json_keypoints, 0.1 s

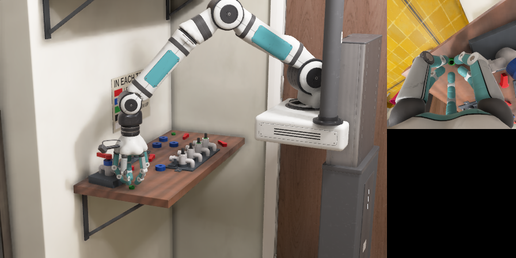R 516 384 35, 0 -1 -100, 13 -99 1, 30, tips 0 -23 146, 22 -7 147, 13 18 147, -14 18 147, -22 -7 147. Base. Camera -485 1873 666, 45 -86 -25, -89 -46 0
{"arm": {"points": [515.1, 384.7, 154.6, 512.4, 408.6, 34.5, 518.9, 359.4, 34.8], "thumb": [0.0, -23.0, 146.1], "index": [21.6, -7.2, 146.6], "middle": [13.4, 18.2, 146.6], "ring": [-13.6, 18.3, 146.9], "little": [-21.7, -7.0, 146.8]}, "base": [0.0, 0.0, 0.000]}

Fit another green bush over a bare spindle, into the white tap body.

{"arm": {"points": [515.1, 385.2, 151.4, 512.4, 409.2, 31.3, 518.9, 359.6, 31.6], "index": [21.7, -7.4, 146.7], "middle": [13.2, 18.6, 146.8], "ring": [-13.6, 18.2, 146.9], "little": [-21.8, -7.1, 146.8]}, "base": [-0.1, 0.1, 0.000]}
